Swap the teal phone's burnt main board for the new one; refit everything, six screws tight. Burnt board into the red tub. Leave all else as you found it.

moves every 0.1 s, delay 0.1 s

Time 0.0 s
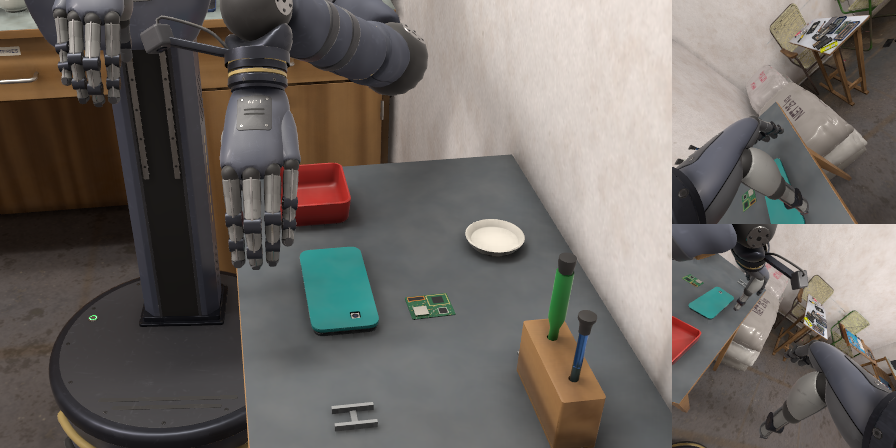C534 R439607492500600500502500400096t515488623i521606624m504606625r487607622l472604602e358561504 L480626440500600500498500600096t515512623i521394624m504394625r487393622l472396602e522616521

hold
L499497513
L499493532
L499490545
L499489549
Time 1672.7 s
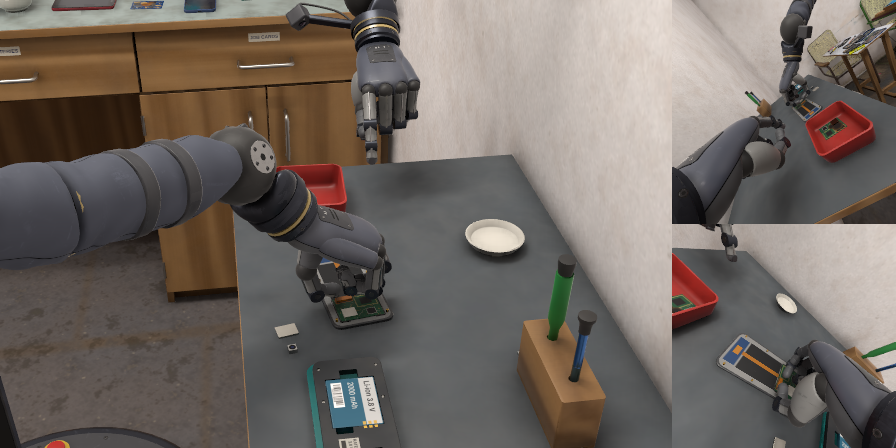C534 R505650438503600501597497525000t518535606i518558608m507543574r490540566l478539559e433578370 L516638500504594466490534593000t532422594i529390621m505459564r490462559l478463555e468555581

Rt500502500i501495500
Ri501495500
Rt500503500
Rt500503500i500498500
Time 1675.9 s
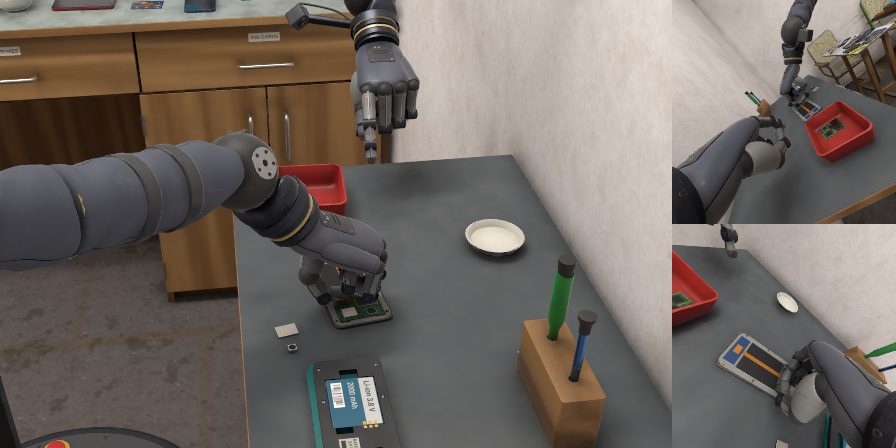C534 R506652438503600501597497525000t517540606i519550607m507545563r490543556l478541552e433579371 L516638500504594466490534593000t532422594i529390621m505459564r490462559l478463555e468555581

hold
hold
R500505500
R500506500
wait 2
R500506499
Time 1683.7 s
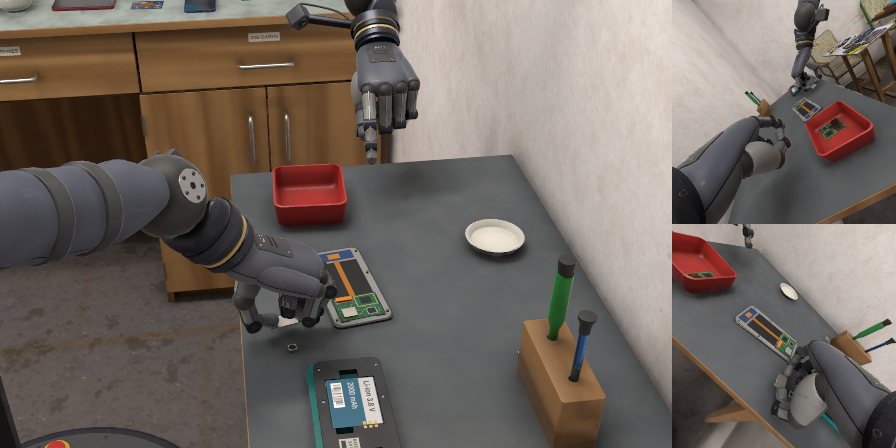C534 R491649426503600501595497531009t518530607i518562608m506545563r490542556l478542551e421571358 L516638500504594466490534593000t532422594i529390621m505459564r490462559l478463555e468555581

R519497512
R524499514500502501500
R525500514
R524500514500501500500e520505515
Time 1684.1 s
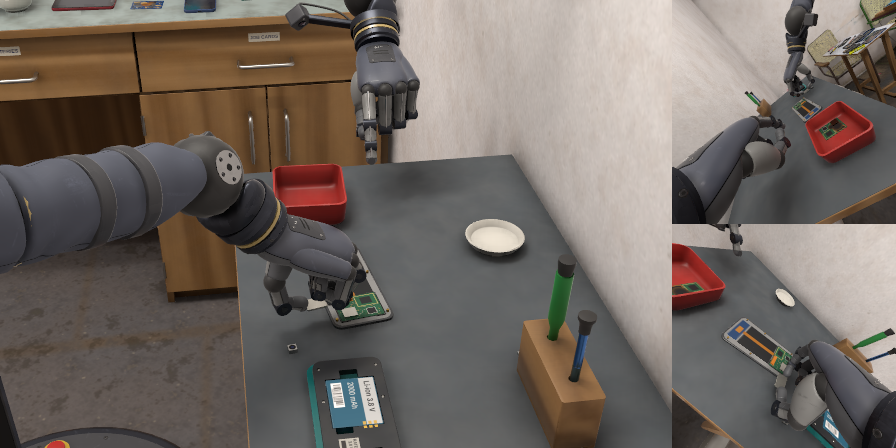C534 R499648431502600501596498529009t518530607i518562608m506545563r490542556l478542551e427573362 L516638500504594466490534593000t532422594i529390621m505459564r490462559l478463555e468555581

R523500513500501499500e519504515
R522501512500502499500
R519503511
R513505507500501500500
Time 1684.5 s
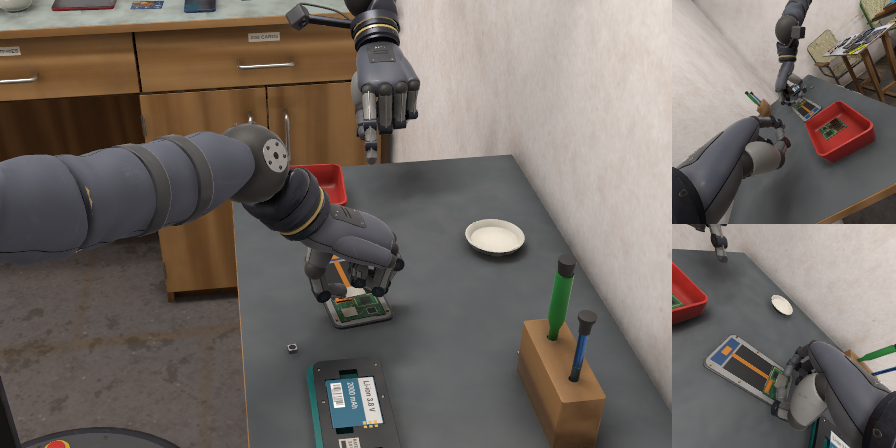C534 R509648436503600501596497528009t518530607i518562608m506545563r490542556l478542551e435576369 L516638500504594466490534593000t532422594i529390621m505459564r490462559l478463555e468555581

R505507503
R501505501
hold
hold
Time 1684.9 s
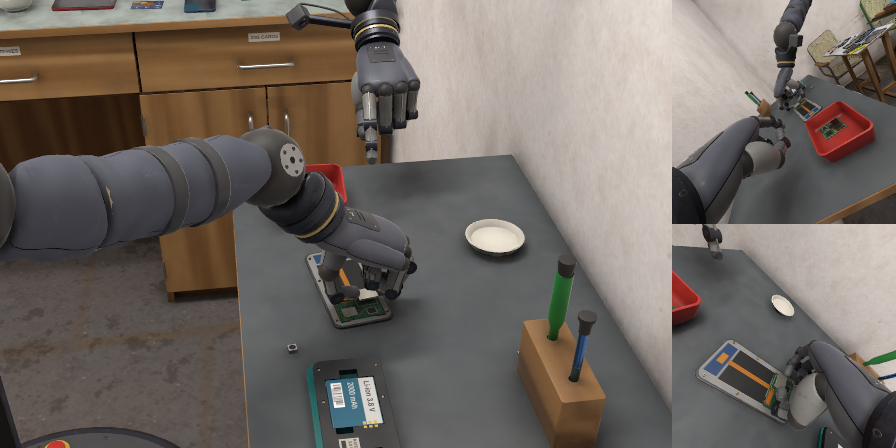C534 R512650438502600501596498527009t518530607i518562608m506545563r490542556l478542551e437577372 L516638500504594466490534593000t532422594i529390621m505459564r490462559l478463555e468555581

hold
R500501500
R499502499
R499502499500499500500
hold
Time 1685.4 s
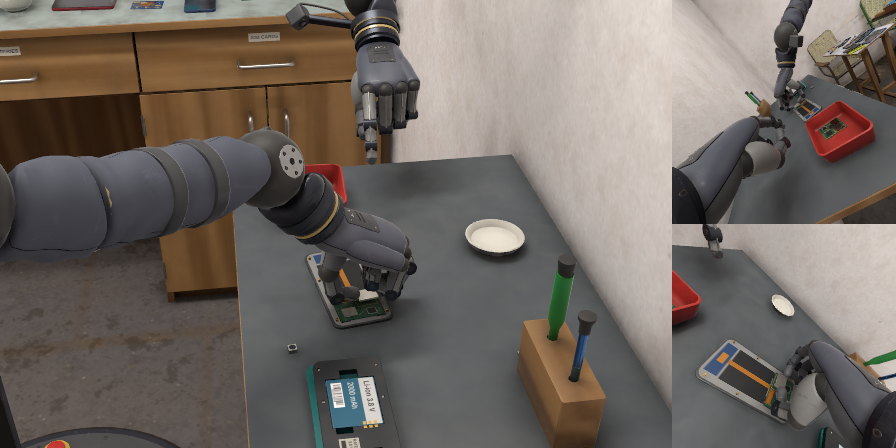C534 R512651438503600501596497527009t518530607i518562608m506545563r490542556l478542551e437577372 L516638500504594466490534593000t532422594i529390621m505459564r490462559l478463555e468555581

R500501500
R500502500
hold
hold
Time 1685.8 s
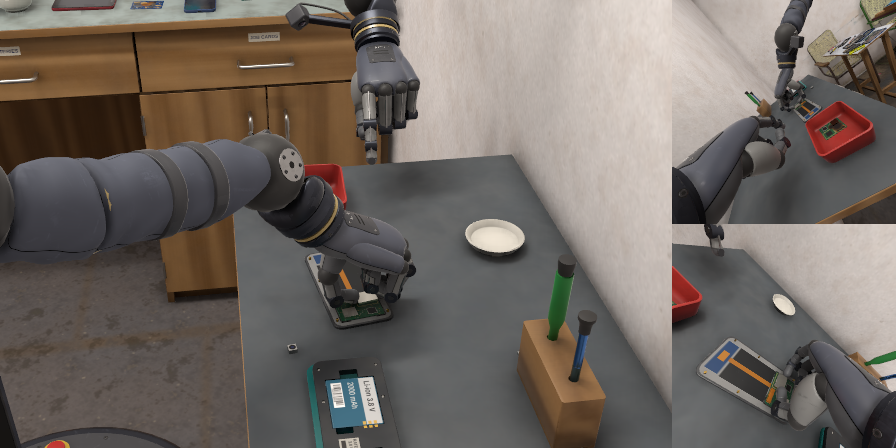C534 R512651438502600501596497528009t518530607i518562608m506545563r490542556l478542551e437577372 L516638500504594466490534593000t532422594i529390621m505459564r490462559l478463555e468555581

hold
R499500500
R499501500
hold
R500501500
hold
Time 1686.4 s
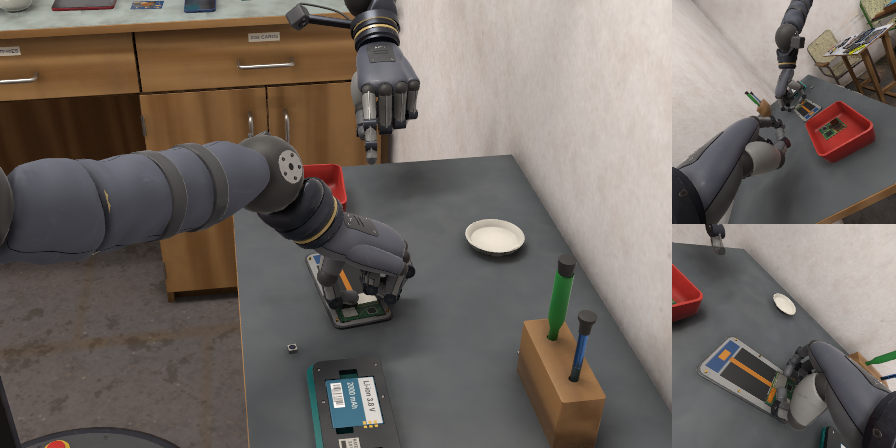C534 R511652438503600501596497528009t518530607i518562608m506545563r490542556l478542551e437577372 L516638500504594466490534593000t532422594i529390621m505459564r490462559l478463555e468555581

hold
Rt500503499i501496499
Rt500500501i500499500
R500500500t500498500i500502500
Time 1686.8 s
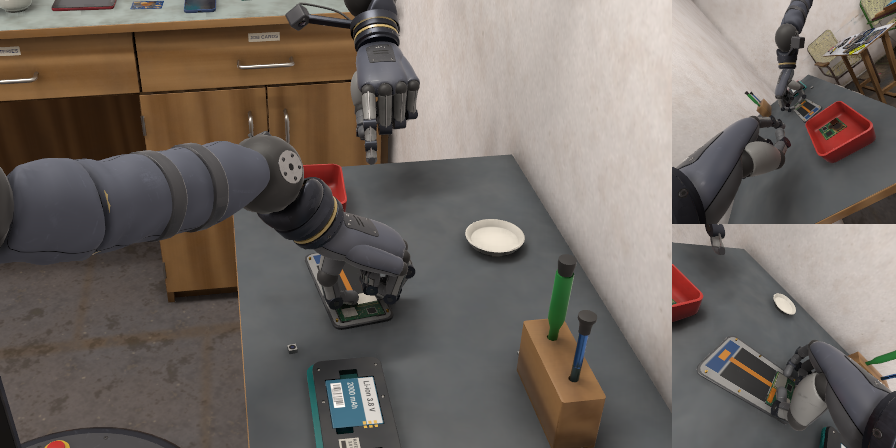C534 R511652438502600501596497528009t518530607i518562608m506545563r490542556l478542551e437577372 L516638500504594466490534593000t532422594i529390621m505459564r490462559l478463555e468555581

Rt500497500i500503500
hold
hold
hold
